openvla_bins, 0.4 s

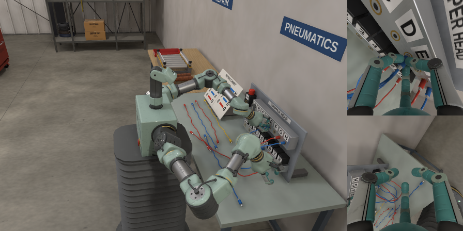R 413 254 1114, 57 62 54, -79 58 17, 32, tips 0 -24 146, 21 12 147, -20 12 147. L 555 66 1567, 77 45 46, 61 -73 -32, 8, tips 0 8 141, 13 -4 144, -13 -6 144. Base. Camera 1112, 4 -85 -52

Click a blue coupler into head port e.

128 128 128 128 128 128 56 128 128 128 128 128 128 128 128 128 136 127 130 128 128 128 0 128 129 128 128 127 128 128 128 128 128 128 128
